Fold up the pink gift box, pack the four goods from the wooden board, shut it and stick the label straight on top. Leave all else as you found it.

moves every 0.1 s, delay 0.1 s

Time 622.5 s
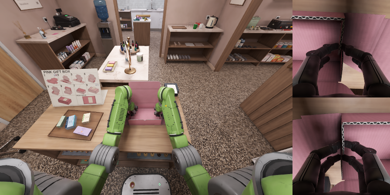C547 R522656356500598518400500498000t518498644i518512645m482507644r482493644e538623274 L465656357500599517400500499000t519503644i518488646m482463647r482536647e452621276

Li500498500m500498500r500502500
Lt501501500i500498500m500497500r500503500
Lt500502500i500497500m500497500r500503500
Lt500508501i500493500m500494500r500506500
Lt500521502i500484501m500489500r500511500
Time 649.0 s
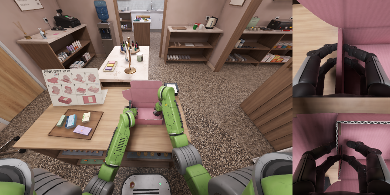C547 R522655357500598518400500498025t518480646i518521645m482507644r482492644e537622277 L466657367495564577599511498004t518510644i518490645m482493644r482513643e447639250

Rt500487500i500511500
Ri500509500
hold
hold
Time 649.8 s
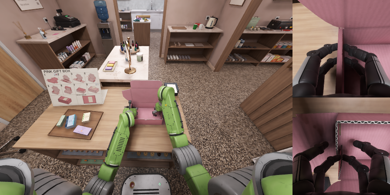C547 R522655357500598518400500498055t518464646i518535645m482507644r482493644e538622276 L466657367495565576600509499004t518510644i518491645m482493645r482513643e447639250

L501502499506502497500t500495498i500512494m500514493r500495498
L501498502507502498500t500496498i500510495m500512494r500497499
L501495505506502497500t500497499i500509496m500511495r500499499
L501495507t500497499i500507497m500509496r500499500
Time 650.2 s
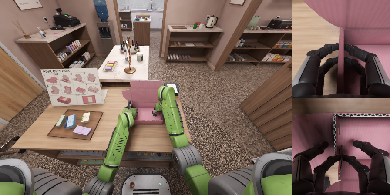C547 R522655356500598518400500498055t518464646i518535645m482507644r482493644e538622275 L467657366497565576600505499005t518512644i518491645m482492645r482513643e447639248

L500496506t500497499i500505498m500508497r500499500
Li500503498m500507497r500499500
Lr500500499
Li500502499m500506497
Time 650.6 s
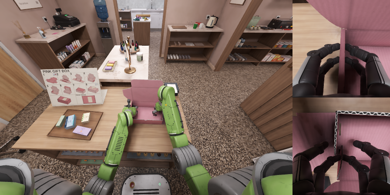C547 R522655356500598518400500498055t518464646i518535645m482507644r482493644e538622275 L467656368499563577600504498006t518513645i518491644m482492645r482515644e447639248

L500500500
Li500503499m500507497r500498500
L500505499501501500500t500493497i500507497m500511495r500494498
L500509498500502500500t500492497
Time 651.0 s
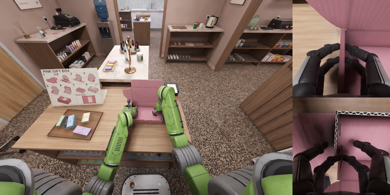C547 R522655356500598518400500498055t518464646i518535645m482507644r482493644e538622275 L467656368499563578600504498006t518513645i518491644m482492645r482515643e447639248

L500513499500502499500t501490496i500510496m500513494r500492497
L500517499r500493498
L500521499t500492497i500511495m500514494
L500525500
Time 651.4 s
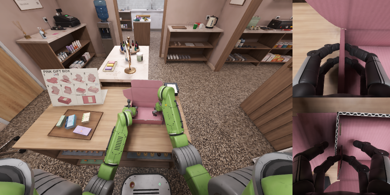C547 R522655357500598519400500498055t518464646i518535645m482507644r482493644e537622276 L467657369500564577600504496005t519512645i518492644m482493645r482513643e447639250

L500530501
L499533501
L499534501
hold
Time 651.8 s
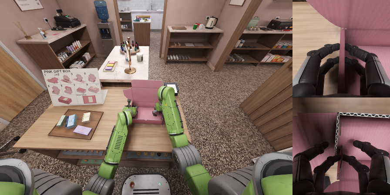C547 R522655357500598519400500498055t518464646i518535645m482507644r482492644e537622277 L467657370501564577600503496004t519512645i518492644m482493645r482513643e447640252

hold
Rm500495498r500506498 L499526500503500500500t500493498i500510497m500513495r500495499
Rm500498499r500502499 L499518499t500494499i500508498m500511496r500497500
Rm500501500r500499500 L499510498504500500500t500495499i500507498m500510496r500499500
Rt500498500i500502500r500499500 L499503497505500500500t499496499i500506498r500499500
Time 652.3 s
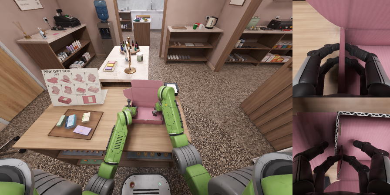C547 R522655357500598518400500498055t518464646i518535645m482507644r482492644e537622276 L467657369502565576600503495005t519512645i518492644m482492645r482513644e447639251

Rt500497500i500503500m500501500r500498500 L499499497i500505498m500509497r500499500
Rt500496500i500504500m500502500r500498500 L500497496t500496498m500508497r500499500
Rt500498500i500501500m500502500r500498500 L500497496i500504498m500507497
Ri500499500 Lt500496498r500499499
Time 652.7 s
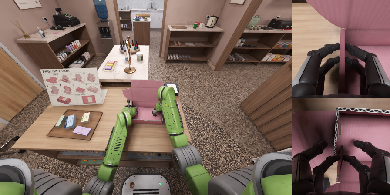C547 R522656356500598518400500498060t518461646i518537645m482509644r482490644e538622274 L467656367501563577600503496006t518513646i518492645m482493646r482515644e447639247

Rt500501500i500497500 L500499499
Rt500502500i500496500
Rt500504500i500495500 Li500503499m500506498r500499500
Rt500504500i500496500 Lt500496499
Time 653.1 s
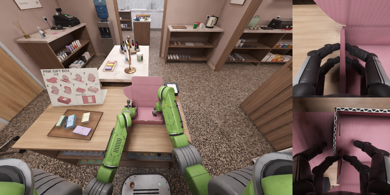C547 R522656356500598518400500498058t518461646i518536645m482510644r482489645e538622275 L467656367501562578600503495006t518513646i518492645m482493646r482515644e447640246

Rt500504500
Rt500504500
hold
hold
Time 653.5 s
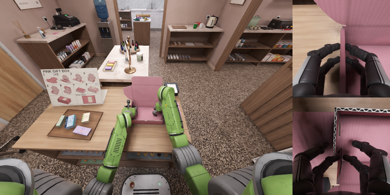C547 R522656356500598518400500498050t518466646i518532645m482510644r482488645e538622275 L467656367502562578600503495006t518513646i518491645m482493646r482516645e447640246

hold
R501500498
hold
Rm500501500r500499500
Rm500502500
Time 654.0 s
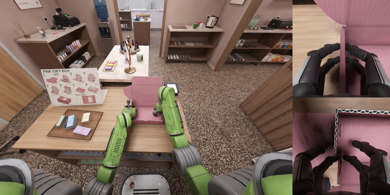C547 R523656356500598518400500498048t518468646i518532645m482510644r482488645e538622274 L467656367501562578600503495006t518513646i518491645m482493646r482516645e447640246

Rr500499500
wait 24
Lt500497499i499503499m499506497r499498499
L500500499t500496498i499504498m499508496r499497498
L501505499501500501500t500495498i499505498m499509496r499495498
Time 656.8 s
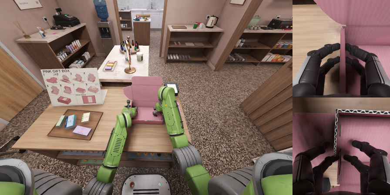C547 R523656356500598518400500498048t518468646i518532645m482512644r482487645e538622274 L467656367501562578600503495006t518513646i518491645m482493646r482515645e447640246

L501510499501500502500t500494498i499506498m499509496r499496499
L501515499i499506498m499509496r499496499
L501521499i499506498m499509496r499496499
L500526500
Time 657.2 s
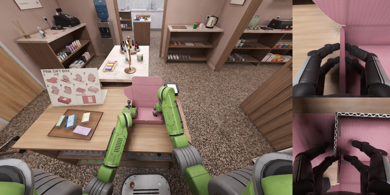C547 R523656356500598518400500498048t518468646i518532645m482512644r482487645e538622275 L467657368501563578600505495006t519513646i518492645m482493646r482515644e447640248

L500531500
Rm500503501r500497501 L500531500
Ri500500501m500510502r500490501
Rm500517502r500484502
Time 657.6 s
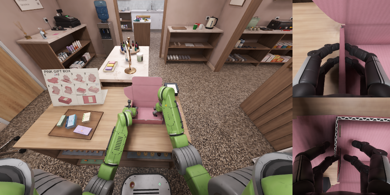C547 R523656357500598518400500498048t518468646i518532645m482513644r482487645e538622276 L467658369501564577600505494005t519512646i518491645m482493646r482514644e447640251

Rm500516502r500484501
Rm500511501
Rm500506500r500494500
Rm500503500
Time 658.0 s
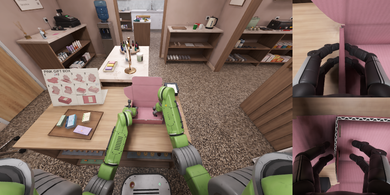C547 R523656357500598518400500498048t518468646i518532646m482529647r482470646e538622276 L467658369501564577600506494005t519512646i518491645m482493646r482514644e447640251

hold
hold
L500522499
L500513499
L500511499
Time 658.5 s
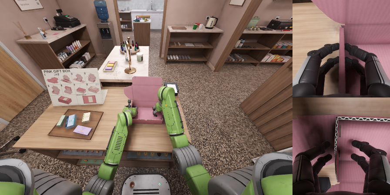C547 R523656357500598518400500498048t518468646i518532646m482532647r482468646e538622276 L467658369501565576600505494006t519512646i518491645m482493646r482514644e447639250

R500499501 L500510499
R500493499502501500500
R500487499504502500500
R501478498509503500500
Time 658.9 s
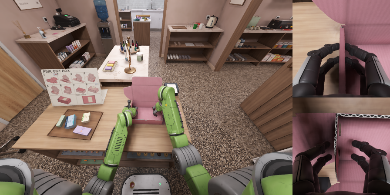C547 R522655356500598519400500499048t518468646i518532646m482532647r482468646e538622275 L467657367501564577600505495006t519512646i518491645m482493646r482514644e447639248

R503470498513502499500
R508469496510489496500
R513471495504473493500
R517476493501463491500
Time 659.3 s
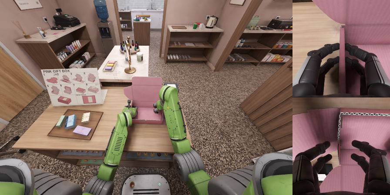C547 R524643355501594533400503495048t518468646i518532646m482532647r482468646e539622270 L467657368501564577600505495006t519513646i518491645m482493646r482514644e447639249

R520480492501459489500e508490493
R522483492503457488500e508496496
R522484493503457488500e508498498
R523488496504457488500e508498499
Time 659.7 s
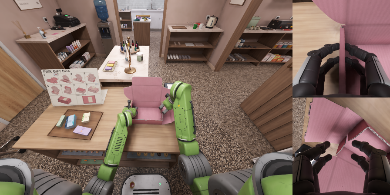C547 R532633352495593535422518440048t518468646i518532646m482532647r482468646e542618267 L467657368501564577600505495006t519513646i518491645m482493646r482514644e447639249

R524493499505456488500e509499500
R526499502505456487500e509500501
R527503506506457487500e509500503
R527506508507457487500e510502504
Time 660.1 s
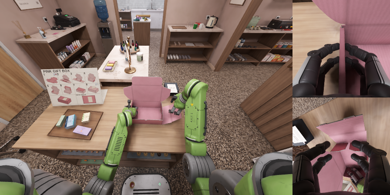C547 R543630351488592536478533408048t518468646i518532646m482532647r482468646e546617267 L467657368501564577600505495006t519513646i518491645m482493646r482514644e447639249

R528507508508458487500e510501504
R528507508509458487500e510499504
R528507508510458487500e511500505
R527508508510458487500e512502507
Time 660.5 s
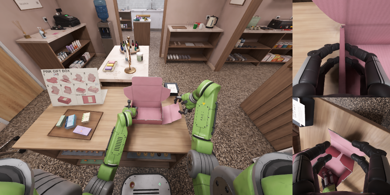C547 R555633355482591537543541420048t518468646i518532646m482532647r482468646e550617269 L467657368501564577600505495006t519513646i518491645m482493646r482514644e447639249

R527507509511459487500
R525506508511462487500
R523505507511466488500
R517504505508475491500
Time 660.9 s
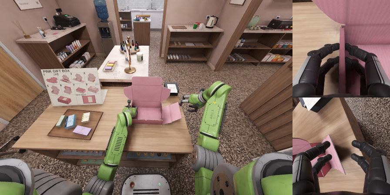C547 R566635358476589538587537467048t518468646i518532646m482532647r482468646e555616272 L467657367501564577600505495006t519512646i518491645m482493646r482514644e447639249

R511503503505484495500
R505501501503492497500
hold
R499500500
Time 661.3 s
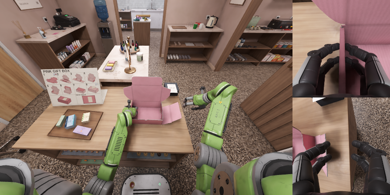C547 R571637360473588539595531495048t518468646i518532646m482532647r482468646e558615273 L467657367501564577600505495006t519512646i518491645m482493646r482514644e447639249

R499500500500500500500
hold
R500503500
R497522500500500504500
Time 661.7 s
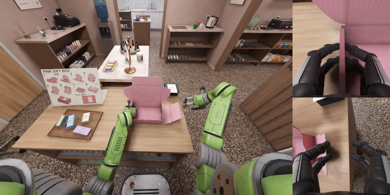C547 R571637360473588539595531496048t518468646i518532646m482532647r482468646e558615273 L467657368501564577600505495006t519512646i518491645m482493646r482514644e447639249

R493541500500500507500
R483534500500500506500
R473512501501500504500
R470494501501501503500
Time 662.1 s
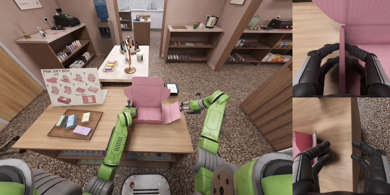C547 R566649360467586539592538496048t518468646i518532646m482532647r482468646e556621270 L467657367501564577600505494006t519512646i518491645m482493646r482514644e447639248

R471484501500501503500
R473480501500500503500
R473480501500499503500
R468482502500500504500
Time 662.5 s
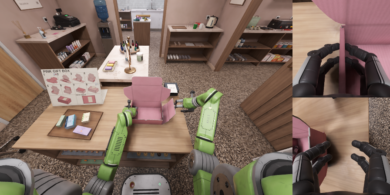C547 R554642360463584540591542496048t518468646i518532646m482532647r482468646e553622269 L467657368501564577600505495006t519512646i518491645m482493646r482514644e447639249

R462486502500500505500
R458491502
R456497502500500502500r500499500
R460503503501500501500
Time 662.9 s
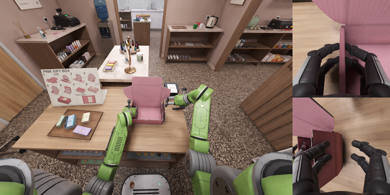C547 R537637361460582540589546496048t518468646i518532646m482532647r482468646e550621270 L467657368501564577600505495006t519513646i518491645m482493646r482514644e447639249

R467508504502500501500r500498501
R476513505502501501500
R483518505503501500500r500493502
R489518506505503496500r500493502
